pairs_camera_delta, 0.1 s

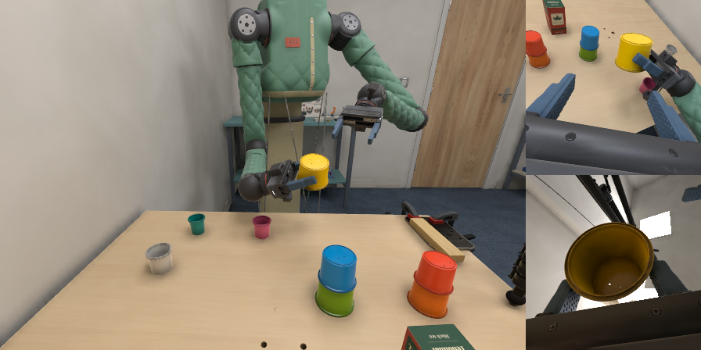R 132 -12 619, 79 -24 -57, 33 -62 72, 73. L 260 -112 698, -49 72 -49, -83 -23 51, 92. Camera 426, -2 -94 -35

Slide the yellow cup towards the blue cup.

R: position x=+23 y=-17 z=+6 rotation rx=-13.4 ry=+2.4 rz=+2.7 grip=-2 | L: position x=-44 y=+5 z=-34 rotation rx=+1.9 ry=+5.2 rz=-2.5
